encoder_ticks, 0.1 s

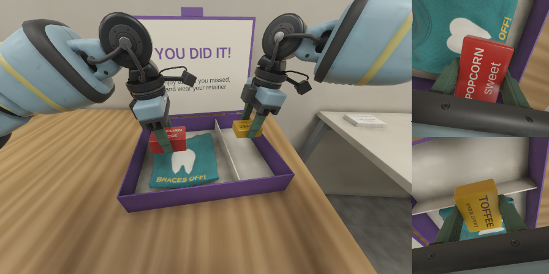R joints 153 24 -103 79 -59 86 133, 577 -97 146, -2 17 -98, -98 -18 -1, 52. L joints 135 32 -74 99 -78 102 -9, 514 114 144, 2 -13 -99, -98 -19 1, 57. Torso joints 254. Base. Head 3 38. Camera 246 4 366, 79 4 -62, 5 -100 0
3784,2323,876,2952,1373,3022,3558,52,3582,2408,1210,3170,1166,3206,1951,57,254,0,0,2048,2082,2481

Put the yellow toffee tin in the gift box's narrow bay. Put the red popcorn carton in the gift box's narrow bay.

3784,2322,876,2951,1374,3022,3559,51,3582,2410,1211,3171,1166,3206,1950,55,254,1,-7,2048,2082,2481
